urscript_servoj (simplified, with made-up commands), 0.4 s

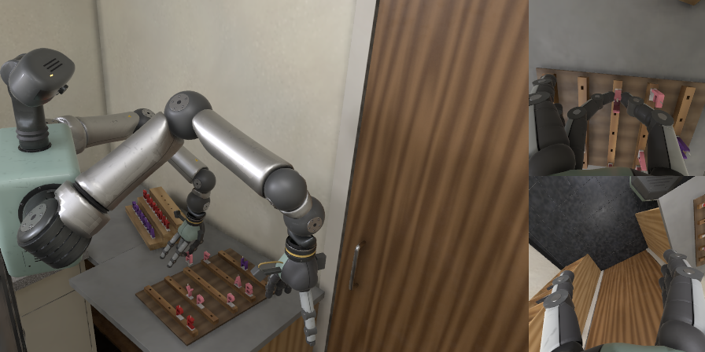R joints 128 -11 112 97 71 35 95, 501 -452 1297, 0 0 -100, 0 100 0, 126, tips 0 -75 145, 23 74 147, 0 74 147, -23 74 147. L joints 84 36 -115 94 -74 -6 -11, 472 268 961, -12 18 -98, 94 35 -5, 5, tips 0 13 144, 23 -88 139, 0 -9 146, -23 -90 139. Torso joints 931. Base. Camera 101 -1130 2006, 38 81 -45, 92 -40 5
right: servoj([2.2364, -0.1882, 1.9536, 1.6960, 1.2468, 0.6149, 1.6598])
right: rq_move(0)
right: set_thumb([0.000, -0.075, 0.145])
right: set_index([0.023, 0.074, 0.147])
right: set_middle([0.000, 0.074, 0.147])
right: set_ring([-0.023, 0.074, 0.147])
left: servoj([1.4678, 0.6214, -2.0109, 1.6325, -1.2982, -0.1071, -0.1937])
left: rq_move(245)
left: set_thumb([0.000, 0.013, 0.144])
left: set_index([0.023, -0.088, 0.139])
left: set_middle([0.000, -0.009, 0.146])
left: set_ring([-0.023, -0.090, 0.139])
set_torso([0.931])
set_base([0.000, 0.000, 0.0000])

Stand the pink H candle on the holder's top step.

right: servoj([2.2299, -0.1904, 1.9551, 1.7011, 1.2423, 0.6065, 1.6559])
left: servoj([1.6281, 0.7637, -2.0943, 1.7269, -1.3072, -0.0464, -0.2906])
left: rq_move(255)
left: set_thumb([0.000, 0.005, 0.140])
left: set_index([0.023, -0.078, 0.145])
left: set_middle([0.000, 0.004, 0.140])
left: set_ring([-0.023, -0.084, 0.143])
set_torso([0.934])
set_base([0.000, 0.000, -0.0003])
